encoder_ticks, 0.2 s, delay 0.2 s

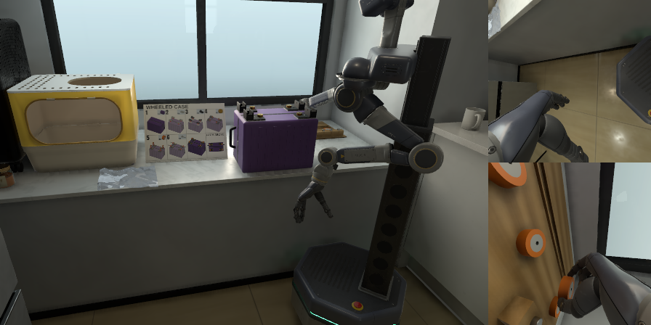R joints 59 71 -113 49 24 -61 49, 485 -653 750, -42 -57 -71, 80 -60 0, 28, tips 15 16 124, 16 74 125, 6 45 63, -10 42 56, -22 41 51. L joints -13 -57 17 129 0 -63 -1, 128 305 703, -44 26 -86, -90 -4 44, 96, tips 15 12 123, 21 -106 124, 4 -106 125, -13 -107 122, -28 -104 102. Torso joints 528. Base. Camera -150 1357 1392, 44 -80 -41, -87 -50 3
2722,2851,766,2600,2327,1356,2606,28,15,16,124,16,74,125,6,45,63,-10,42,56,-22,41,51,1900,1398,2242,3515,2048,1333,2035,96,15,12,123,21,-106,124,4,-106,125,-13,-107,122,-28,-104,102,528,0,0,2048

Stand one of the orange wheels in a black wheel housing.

2776,2977,833,2790,2431,1239,2568,13,16,34,121,17,56,122,6,45,63,-10,42,57,-21,41,51,1899,1400,2240,3510,2046,1335,2036,96,15,12,123,21,-106,124,4,-106,125,-13,-107,122,-28,-104,102,530,0,0,2048
